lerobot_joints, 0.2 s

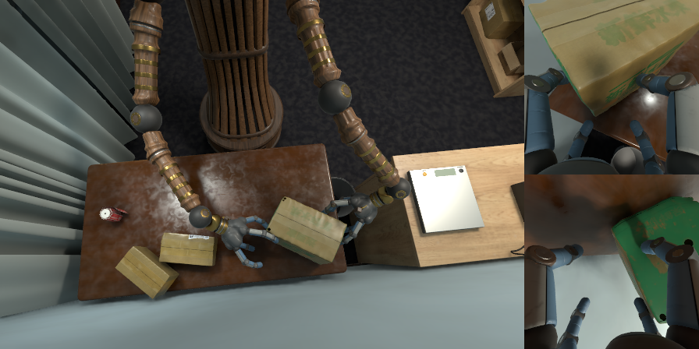R joints 20 59 -74 51 106 -38 -83, 949 49 113, 40 76 -51, -10 59 80, 141, tips 0 -80 179, 85 -4 179, 1 81 179, -80 0 179. L joints 7 80 121 39 -63 -89 10, 887 364 103, 28 -72 -63, -49 -68 55, 119, tips 0 71 179, 92 -15 177, 0 -68 179, -68 0 179. Torso joints 341. Camera 995 40 1267, -28 3 -96, 10 99 0
{"right_j1.pos": 19.7, "right_j2.pos": 58.6, "right_j3.pos": -74.1, "right_j4.pos": 50.8, "right_j5.pos": 106.3, "right_j6.pos": -37.6, "right_j7.pos": -83.4, "right_grip.pos": 72, "right_thumb_x.pos": 0.0, "right_thumb_y.pos": -79.7, "right_thumb_z.pos": 179.3, "right_index_x.pos": 84.9, "right_index_y.pos": -3.9, "right_index_z.pos": 179.5, "right_middle_x.pos": 0.9, "right_middle_y.pos": 81.3, "right_middle_z.pos": 179.0, "right_ring_x.pos": -79.8, "right_ring_y.pos": 0.0, "right_ring_z.pos": 178.9, "left_j1.pos": 7.2, "left_j2.pos": 79.5, "left_j3.pos": 120.9, "left_j4.pos": 39.3, "left_j5.pos": -62.5, "left_j6.pos": -88.9, "left_j7.pos": 9.8, "left_grip.pos": 61, "left_thumb_x.pos": 0.0, "left_thumb_y.pos": 70.6, "left_thumb_z.pos": 178.5, "left_index_x.pos": 92.2, "left_index_y.pos": -14.8, "left_index_z.pos": 177.3, "left_middle_x.pos": 0.0, "left_middle_y.pos": -68.4, "left_middle_z.pos": 178.5, "left_ring_x.pos": -68.4, "left_ring_y.pos": 0.0, "left_ring_z.pos": 178.5, "t1.pos": 341.5}

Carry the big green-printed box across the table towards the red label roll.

{"right_j1.pos": 21.1, "right_j2.pos": 60.1, "right_j3.pos": -76.8, "right_j4.pos": 55.4, "right_j5.pos": 103.0, "right_j6.pos": -34.8, "right_j7.pos": -77.2, "right_grip.pos": 75, "right_thumb_x.pos": 0.0, "right_thumb_y.pos": -79.7, "right_thumb_z.pos": 179.4, "right_index_x.pos": 78.7, "right_index_y.pos": 9.8, "right_index_z.pos": 179.4, "right_middle_x.pos": 9.1, "right_middle_y.pos": 85.7, "right_middle_z.pos": 178.1, "right_ring_x.pos": -80.2, "right_ring_y.pos": 0.0, "right_ring_z.pos": 178.9, "left_j1.pos": 4.7, "left_j2.pos": 82.6, "left_j3.pos": 121.9, "left_j4.pos": 44.2, "left_j5.pos": -64.2, "left_j6.pos": -89.5, "left_j7.pos": 8.8, "left_grip.pos": 64, "left_thumb_x.pos": 0.0, "left_thumb_y.pos": 74.3, "left_thumb_z.pos": 179.0, "left_index_x.pos": 72.0, "left_index_y.pos": 0.0, "left_index_z.pos": 178.8, "left_middle_x.pos": 0.0, "left_middle_y.pos": -71.8, "left_middle_z.pos": 179.1, "left_ring_x.pos": -71.8, "left_ring_y.pos": 0.0, "left_ring_z.pos": 179.1, "t1.pos": 341.9}
